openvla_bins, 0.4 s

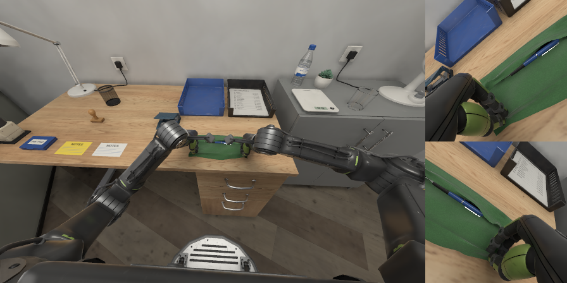R 134 53 595, -4 67 74, 8 -73 67, 0, tips 16 46 121, 24 55 124, 5 53 123, -10 43 56, -22 42 51. L -79 38 608, 4 68 73, -9 73 -68, 0, tips 14 -40 125, 25 -47 125, 6 -50 125, -10 -43 56, -22 -42 51. Base. Camera 1229, 0 -67 -74

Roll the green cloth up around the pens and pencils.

129 124 125 128 128 128 0 128 128 128 128 128 128 128 127 128 128 128 128 128 128 128 128 125 125 128 128 128 0 128 128 128 128 128 128 128 128 128 128 128 128 128 128 128 128 128 128
